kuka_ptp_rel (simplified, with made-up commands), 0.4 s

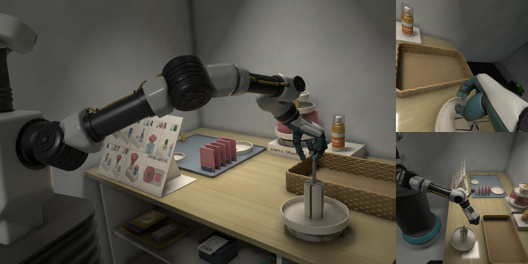R joints -30 122 58 -71 43 -131, 516 -652 991, 6 2 -100, 47 -88 1, 16, tips 15 32 124, 23 62 126, 6 62 125, -10 40 66, -22 39 60. Torso joints 260. Base. Camera -543 -875 1399, 84 46 -28, 46 -88 -9

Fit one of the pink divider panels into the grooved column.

PTP_REL {A1 -7.91, A2 1.16, A3 -0.02, A4 10.54, A5 -8.99, A6 -16.66}
GRIP(15.8)
